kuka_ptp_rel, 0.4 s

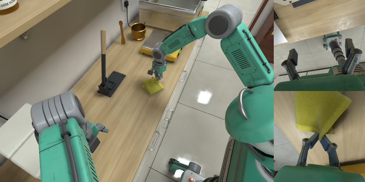R joints 134 15 -3 94 -13 -40 -66, 536 -408 35, 0 0 -100, 89 -45 0, 3. L joints 153 16 39 83 -29 -84 35, 496 188 349, 0 0 -100, 0 -100 0, 116. Torso joints 239. Base. Camera 291 241 828, 32 -50 -80, -87 -48 -4

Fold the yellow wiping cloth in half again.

R: PTP_REL {A1 2.29, A2 -0.33, A3 0.18, A4 0.57, A5 -0.30, A6 -1.52, A7 -0.47}
R: GRIP(0.0)
